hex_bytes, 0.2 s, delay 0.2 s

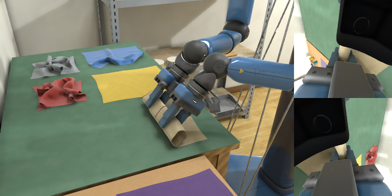R 12 484 778, -62 76 -22, -71 -65 -25, 24. L 54 482 664, -62 76 -22, 71 66 25, 29. Base. Camera 1312, -1 50 86, 100 2 0

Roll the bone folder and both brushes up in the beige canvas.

7FE7F57E66B08057E5CC67FE8157E99507F77E2C0A800800800
